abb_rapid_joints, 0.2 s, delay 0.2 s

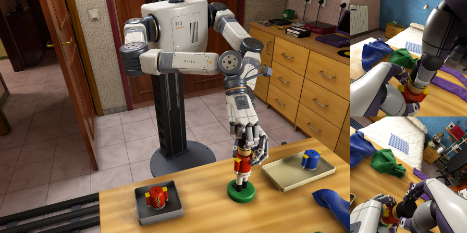R joints 88 29 -87 67 55 -74 66, 742 -217 224, 0 1 -100, 92 -40 0, 33, tips 14 22 124, 24 70 125, 6 70 125, -10 41 58, -21 40 53. L joints 72 -9 -87 43 27 -31 120, 741 -211 153, 26 -75 -61, -95 -32 0, 41, tips 16 -18 124, 25 -74 125, 6 -73 125, -10 -43 56, -22 -41 51. Torso joints 681. Base. Camera 1168 -683 697, -74 41 -53, 52 85 -7
T_ROB_R: MoveAbsJ [88.1,28.8,-86.9,67.1,54.5,-74.5,66.1], vmax, fine, tool0;
T_ROB_R: g_MoveTo 33.0;
T_ROB_R: Set_thumb [14.0,22.4,124.1];
T_ROB_R: Set_index [24.0,70.3,125.1];
T_ROB_R: Set_middle [6.1,70.5,125.2];
T_ROB_R: Set_ring [-9.8,40.7,58.4];
T_ROB_R: Set_little [-21.5,40.1,53.0];
T_ROB_L: MoveAbsJ [71.7,-9.4,-87.3,42.8,26.6,-31.1,120.3], vmax, fine, tool0;
T_ROB_L: g_MoveTo 40.8;
T_ROB_L: Set_thumb [15.6,-17.8,124.2];
T_ROB_L: Set_index [24.7,-73.6,125.3];
T_ROB_L: Set_middle [6.1,-73.5,125.0];
T_ROB_L: Set_ring [-9.7,-43.1,56.2];
T_ROB_L: Set_little [-21.6,-41.4,51.3];
Set_torso [680.9];
Set_base [0.0,0.0,0.0];

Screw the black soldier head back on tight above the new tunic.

T_ROB_R: MoveAbsJ [89.0,9.9,-87.3,39.3,51.1,-97.2,98.2], vmax, fine, tool0;
T_ROB_R: g_MoveTo 19.2;
T_ROB_R: Set_thumb [15.2,26.2,123.9];
T_ROB_R: Set_index [23.5,68.6,124.4];
T_ROB_R: Set_middle [6.1,68.0,125.0];
T_ROB_R: Set_ring [-9.9,41.3,57.2];
T_ROB_R: Set_little [-21.6,40.6,52.0];
T_ROB_L: MoveAbsJ [71.6,-9.5,-87.3,42.5,26.9,-31.1,120.1], vmax, fine, tool0;
T_ROB_L: g_MoveTo 26.3;
T_ROB_L: Set_thumb [15.6,-46.8,117.2];
T_ROB_L: Set_index [22.8,-58.8,121.7];
T_ROB_L: Set_middle [5.8,-58.7,120.9];
T_ROB_L: Set_ring [-9.8,-43.3,56.0];
T_ROB_L: Set_little [-21.1,-41.0,51.7];
Set_torso [679.5];
